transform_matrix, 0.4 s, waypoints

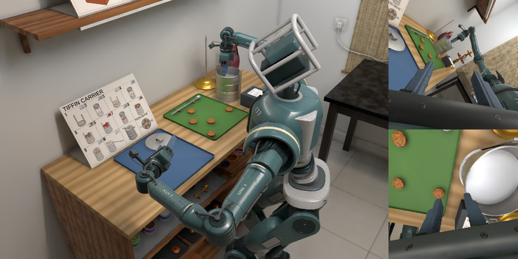R 390 -548 197, 3 2 -100, 4 -100 -2, 38. L 429 194 245, 3 -100 0, -70 -2 71, 68. Base. Camera -11 1172 1050, 26 -78 -57, -95 -30 -3
right matrix: 0.999 0.040 0.029 0.390 0.039 -0.999 0.025 -0.548 0.030 -0.023 -0.999 0.197; gripper: 0.038
left matrix: 0.711 -0.702 0.027 0.429 0.021 -0.017 -1.000 0.194 0.703 0.712 0.003 0.245; gripper: 0.068
base: 0.000 0.000 0.000

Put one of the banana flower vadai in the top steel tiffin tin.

right matrix: 0.858 0.508 0.071 0.360 0.504 -0.861 0.072 -0.503 0.098 -0.026 -0.995 0.171; gripper: 0.060
left matrix: 0.711 -0.702 0.027 0.429 0.021 -0.017 -1.000 0.194 0.703 0.712 0.002 0.245
